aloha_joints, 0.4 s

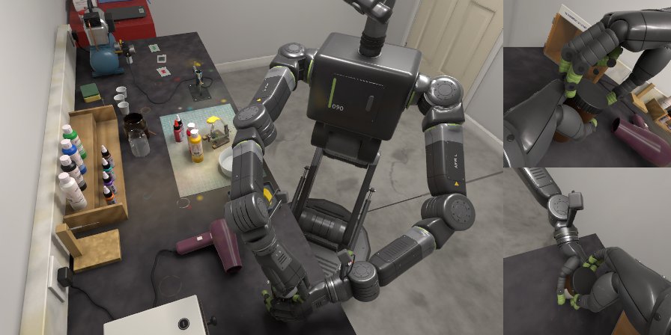R joints 87 -1 -65 28 94 -73 -53, 644 19 113, 0 0 -100, 24 97 0, 55, tips 16 12 124, 24 81 126, 6 82 125, -10 43 56, -22 42 51. L joints 59 22 -64 60 124 -23 6, 645 -15 53, -5 -94 -34, -100 6 -3, 20, tips 16 -27 122, 21 -64 124, 4 -60 123, -12 -64 121, -27 -75 109. Torso joints 281. Camera 998 96 856, -63 -30 -72, -44 90 1
[1.031, 0.381, -1.122, 1.053, 2.159, -0.394, 0.108, 0.21, 0.016, -0.027, 0.122, 0.021, -0.064, 0.124, 0.004, -0.060, 0.123, -0.012, -0.064, 0.121, -0.027, -0.075, 0.109, 1.519, -0.012, -1.135, 0.483, 1.642, -1.267, -0.931, 0.57, 0.016, 0.012, 0.124, 0.024, 0.081, 0.126, 0.006, 0.082, 0.125, -0.010, 0.043, 0.056, -0.022, 0.042, 0.051, 0.281]

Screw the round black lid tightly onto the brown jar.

[1.030, 0.380, -1.125, 1.051, 2.156, -0.391, 0.107, 0.05, 0.018, -0.054, 0.114, 0.020, -0.054, 0.121, 0.004, -0.060, 0.123, -0.012, -0.061, 0.120, -0.027, -0.071, 0.109, 1.492, 0.110, -1.245, 0.773, 1.551, -1.119, -0.511, 0.42, 0.019, 0.050, 0.115, 0.022, 0.062, 0.123, 0.006, 0.064, 0.121, -0.010, 0.043, 0.056, -0.021, 0.042, 0.051, 0.283]
